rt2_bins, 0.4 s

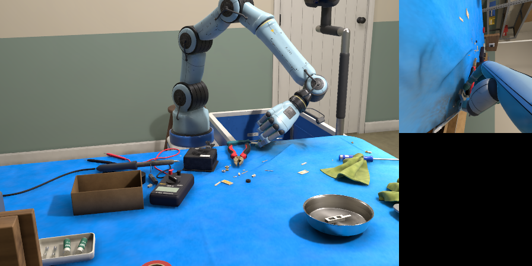R 90 495 15, 60 -40 -69, 56 83 0, 17, tips 17 31 148, 18 79 149, 7 52 88, -12 48 79, -26 46 71. Camera 562 1871 497, -18 -94 -29, -98 19 -3

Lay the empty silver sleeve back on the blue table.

0 128 128 128 128 128 128 247 128 135 128 129 122 128 128 128 128 128 128 128 128 128 128
